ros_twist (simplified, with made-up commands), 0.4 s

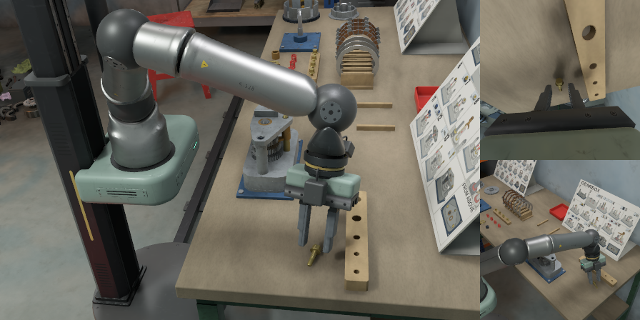R 502 -401 31, -10 -33 -94, 96 -29 0, 32. Camera 550 -1071 638, -20 81 -55, 98 18 -9

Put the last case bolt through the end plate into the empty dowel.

twist: {linear: {x: 0.000, y: 0.000, z: -0.034}, angular: {x: 0.00, y: 0.00, z: 0.00}}
gripper: {position: 0.032}
